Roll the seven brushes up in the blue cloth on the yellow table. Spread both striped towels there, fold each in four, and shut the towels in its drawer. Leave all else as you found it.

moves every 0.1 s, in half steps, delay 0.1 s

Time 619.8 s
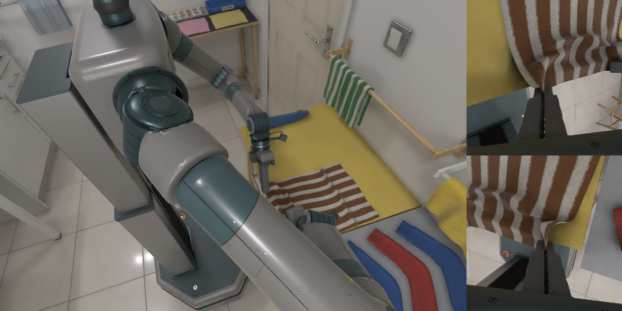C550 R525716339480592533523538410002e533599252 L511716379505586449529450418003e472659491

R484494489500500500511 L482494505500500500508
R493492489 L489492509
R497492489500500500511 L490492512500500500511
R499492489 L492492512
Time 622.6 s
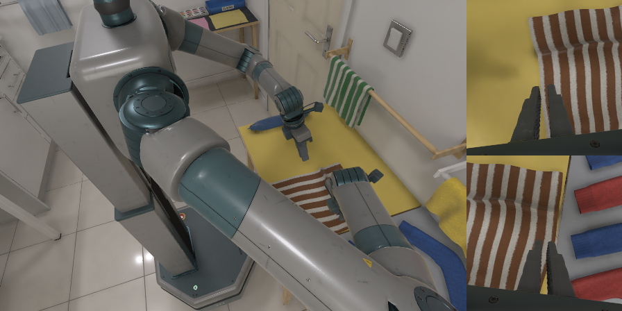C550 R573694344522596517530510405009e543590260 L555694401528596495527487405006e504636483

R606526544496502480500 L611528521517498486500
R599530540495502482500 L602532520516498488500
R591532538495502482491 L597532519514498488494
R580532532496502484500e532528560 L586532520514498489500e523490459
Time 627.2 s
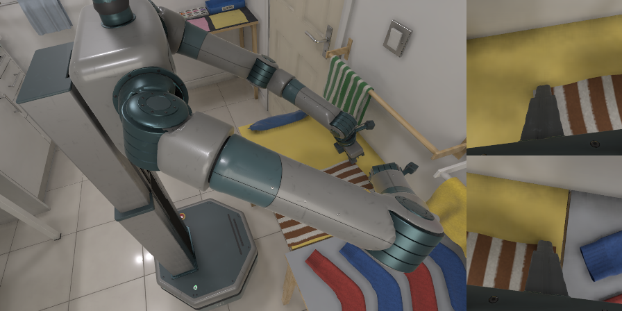C550 R621718360540591512529500404000e558607294 L605719412540591511528500404000e514634456

R531502509 L531506514
R528502511 L528506512
R524502509 L525504514
R520504508 L521504513
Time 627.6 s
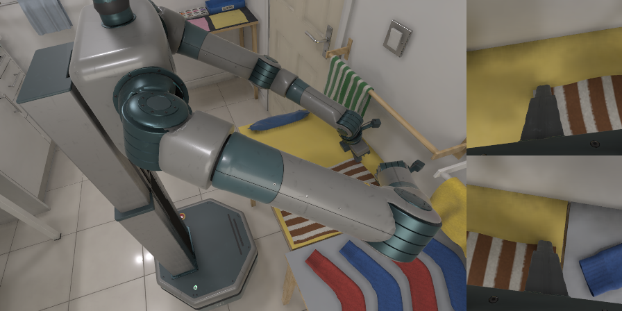C550 R626718362540591512529500404000e559608297 L610719414540591511528500404000e516632452

R515504507 L516506509
hold
hold
hold
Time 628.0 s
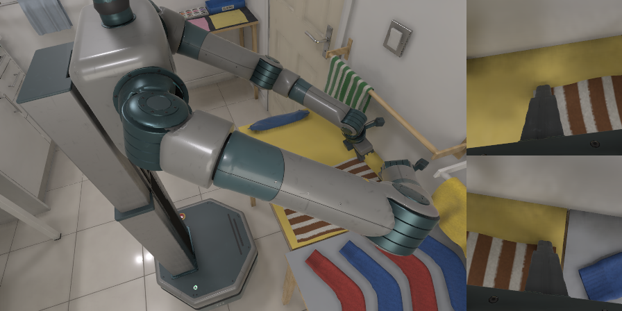C550 R629718363541591512529500404000e559608300 L613719415540591511528500404000e517631449

hold
R490486499 L491488503
R482470497 L481472501
R476460497 L471462500
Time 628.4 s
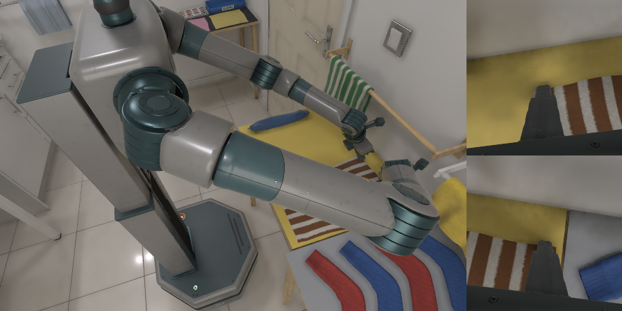C550 R629718363540591512529500404000e559608300 L613718415540591512528500404000e517631449

R471458500500500500514 L463458499501500498514
R464462502500500500507 L453462503501500498507
R460466507 L448464507
R457464512503496497500 L443466516499504496500
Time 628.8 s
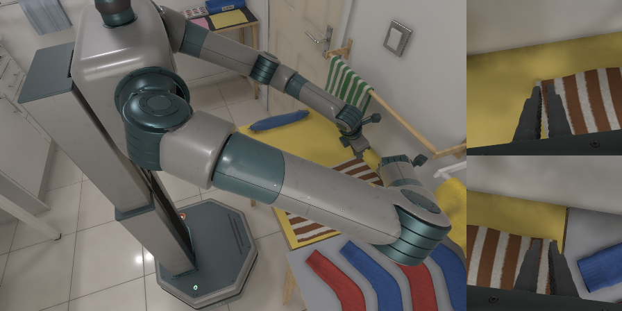C550 R625712363541591512529500404004e559604295 L608712414541591512528500404004e516631458

R454462520506492493505e492486470 L441464524498508491505e473506590
R451460529510486488500e490490466 L437462537498514487500
R449460537513482485500 L434460545495520482500
R449460545515478484500 L435458558496524478500
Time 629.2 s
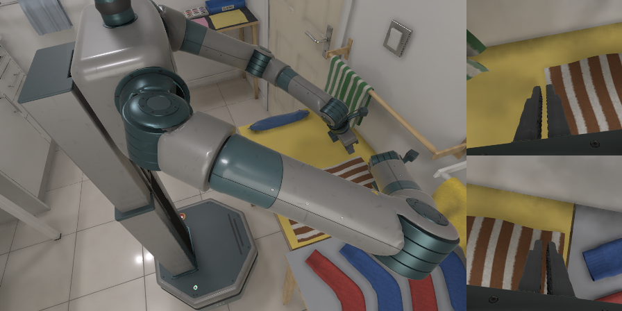C550 R618707365543589517533502406008e558602289 L599707418546588509523498403008e511633471

R449460551516476482505 L436460566495526475505
R449460560518474480500 L438462575495526474500
R449462564519472479503 L439464584494528473503e408490637
R451462571520470477500 L443464591494528473500
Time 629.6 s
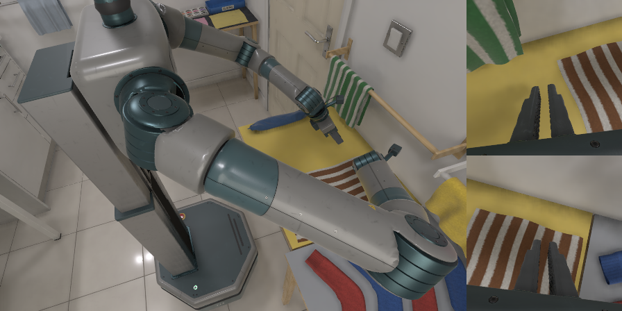C550 R610700375549581532547507412016e553604282 L588700430559581499508493401016e497634497

R453462573520470477504 L446464596494530471504
R455464580520470477500e484532491 L449466600494530471500
R456466583521470477503e486536498 L452468603495530469503
R460468584521470477500e486540504 L458468606495530469500
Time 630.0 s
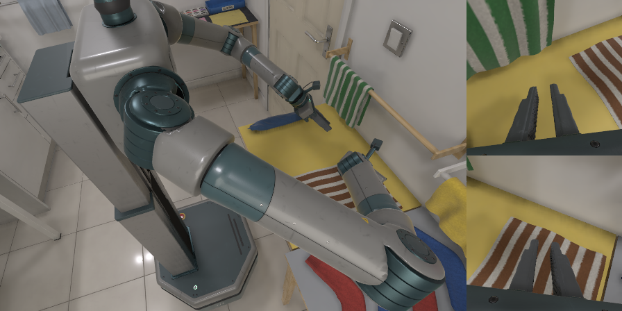C550 R604695384552572546560508420023e551608280 L581696443569572488493491401023e484631513

R464470585521470477500e485546508 L459472607495530469503
R466472584521472477500e486548512 L464472606495530469500
R470474585520472477505e487550517 L468474605494530471500
R475476582519472479500 L473476605494530471500
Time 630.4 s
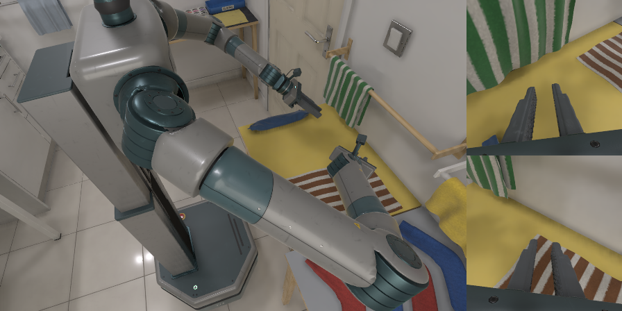C550 R598691398551560562572509432028e549614280 L575692459576560475476491403026e465626528

R480480582519474479503 L478478602496528472505
R485482579518474480500 L483480599495528474500
R487484578518476480500 L486482594495526475500
R492488569516478482500 L492484589497524476500
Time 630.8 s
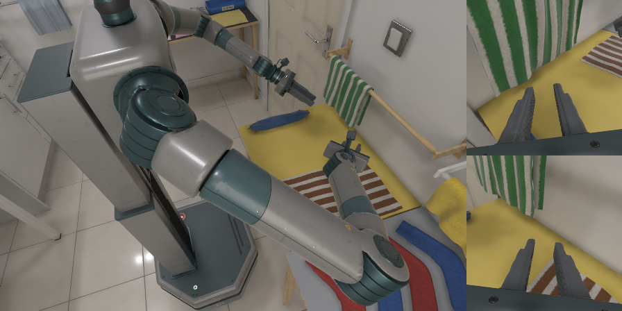C550 R595688411547548574582506443031e547622283 L572689475579547462460494409031e451620536

R494490567515480484504 L496486582496522478504
R499492560513482485500 L503490572496520480500
R502494555512482487500 L509490566497518482500
R505496547512484487500 L517494555497516482500
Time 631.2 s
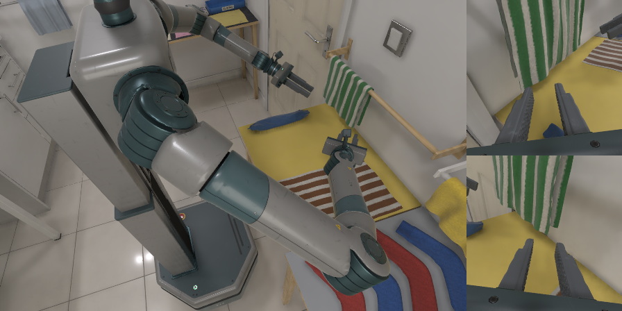C550 R595687421542538582588503453035e544630288 L572687488579537451449497414035e447618538

R507498540510486488500 L520494544498512485500
R505500526 L517496528499508489500
R502498513504496495504 L509496513499504496504
hold
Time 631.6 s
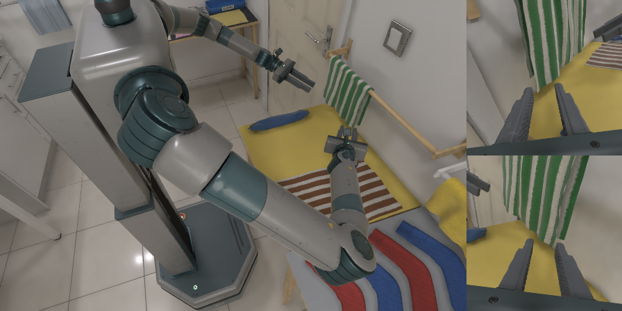C550 R596687428538532587592500460039e542637294 L575686495578531445443500418039e450619537

R498498499502500501497 L500498500500500500497
hold
R499496498500500500500
hold
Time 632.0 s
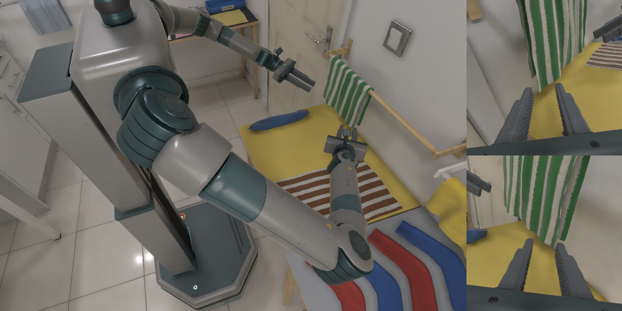C550 R596687428538531587592500460036e542637294 L575686496578531445443500418036e450619537

hold
R499498498
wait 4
R499498496 L499498496
hold
hold
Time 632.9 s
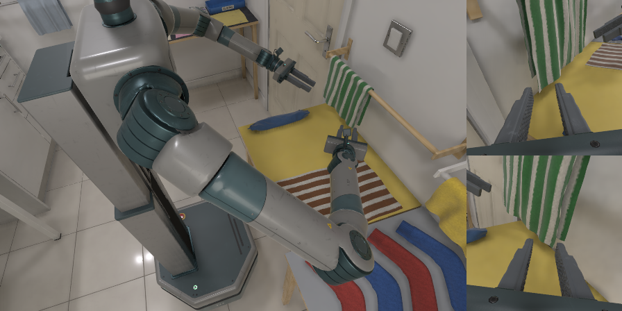C550 R596687428538531587592500460036e542637294 L575687496578531445443500418036e450619537

hold
hold
R499500498
Re496500507 Le504504493
Re491500510 L499498498e507500490
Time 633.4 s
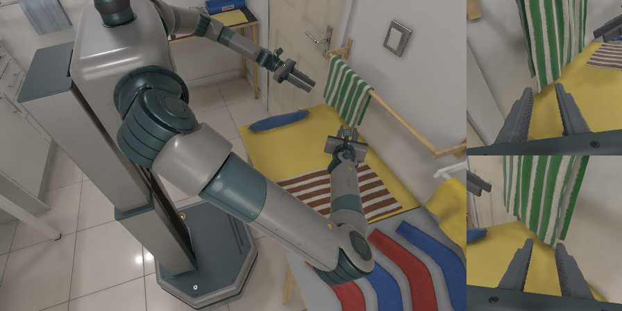C550 R596687427538531587592500460036e542637293 L575687495578531445443500418036e451620537

Re485496514 Le511496484
R498500499e480496517 Le514492481
Re475494520 L499500498e515488477
Re473494521 Le518486476
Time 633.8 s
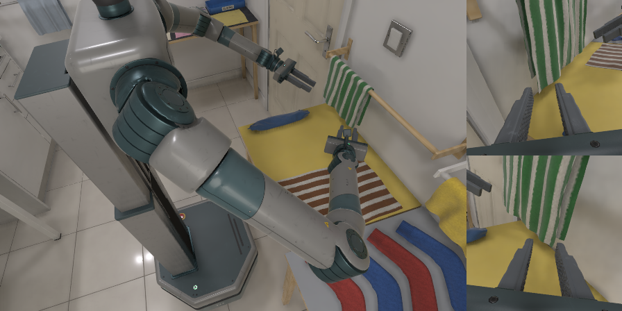C550 R596687428538531587592500460036e540636295 L575686495578531445442500418036e451619535

Re470492522 Le518484474
Re467492526 L499498498e519484472
R499498498e467490526 Le519482472
Re470490524 Le519484472
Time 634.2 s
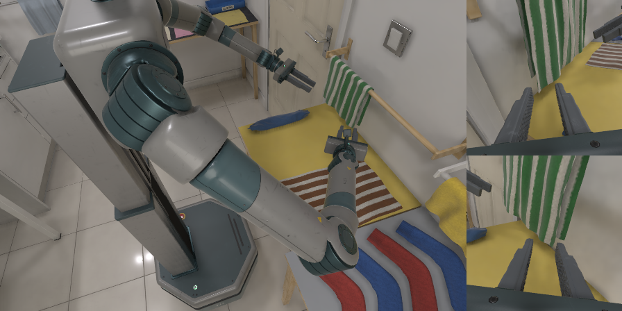C550 R596687428538531587592500460036e535635297 L575687495578531445442500418036e453616532

Re474490524 Le518486476
R497498497e480492519 L499496498e515488479
Re487494515 Le513492485
hold
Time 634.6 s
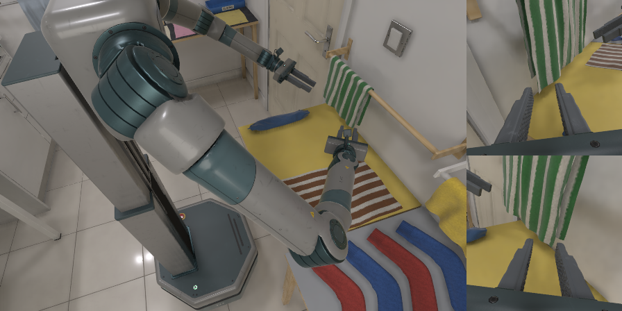C550 R596687427538531587592500460036e531633300 L575686495578530445442500418036e455614528

hold
hold
hold
R505500510 L512504489
R514506523 L527512479
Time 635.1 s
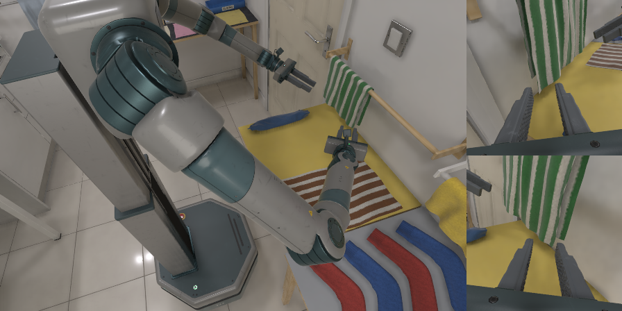C550 R596687427538531587592500460036e530633301 L575687495578531445443500418036e455613528

R521510535 L541518468
R524512539 L546520466
R526512539 L546520464
R524510537 L544518465
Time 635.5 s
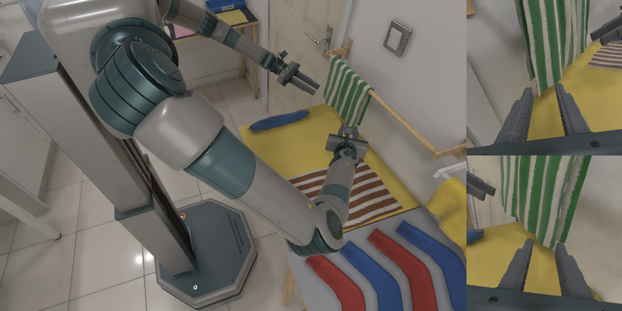C550 R598689432538531587592500460036e530634307 L580689492578531445442500418036e461616524

R517508532 L536514471502500501500
R511506526 L528510477
R506506523 L520506481
R504504520 L516506482
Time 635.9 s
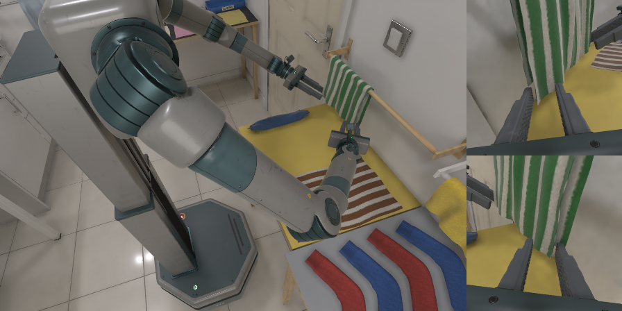C550 R602690438538531587592500460036e531635315 L587692487578531445442500418036e467618518

R504504520 L514504481
R504504520 L513504483
L510502486
hold
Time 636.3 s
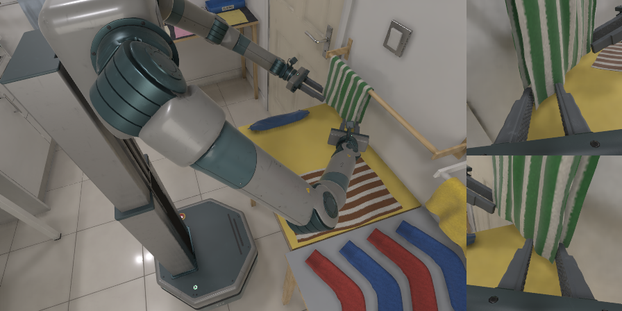C550 R603691441538531587592500460036e531636319 L589693485578531445442500418036e470619516

hold
L499496498
hold
hold
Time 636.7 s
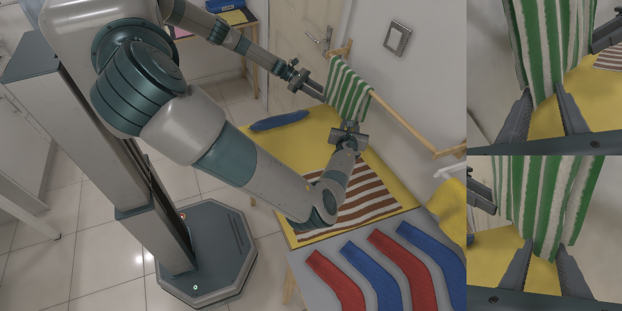C550 R603692442538531587592500460036e531636320 L590694484578531445442500418036e471620515

hold
hold
hold
hold
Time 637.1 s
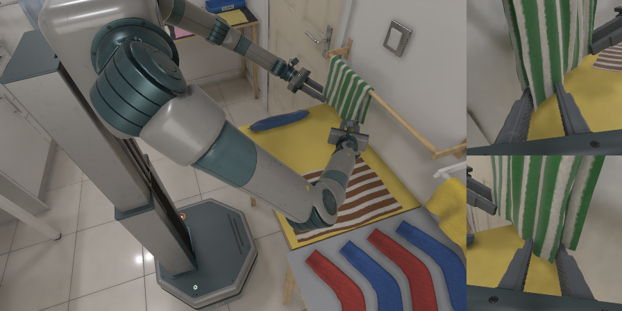C550 R603692442538531587592500460036e531636320 L590694484578531445442500418036e471620515

hold
hold
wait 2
R501498498502500501493 L498498499500500500490
R501498498502500501486 L500498500500500500490
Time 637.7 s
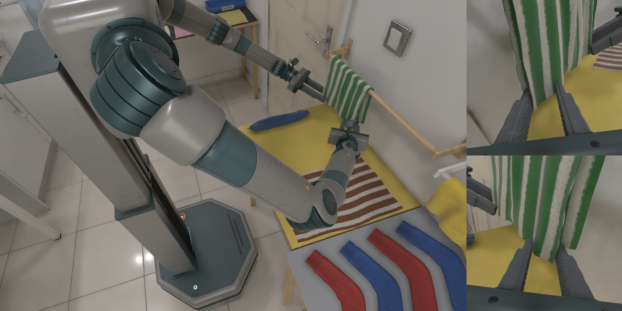C550 R603692442538531587592500460036e531636320 L590694484578531445442500418036e471620515

R503498497 L502498501500500500490
R503498497500500500490 L502496501500500500488
R504498495500500500492 L501496502
R503496497500500500496 L501496502500500500494
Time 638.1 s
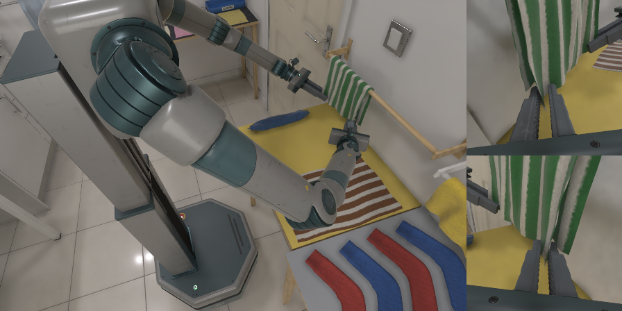C550 R604692442538531587592500460012e531636321 L591694485578531445442500418014e471620515

R503496497 L501496502
R503496497501500498495 L501496502501500498495
L501498502
R501498496
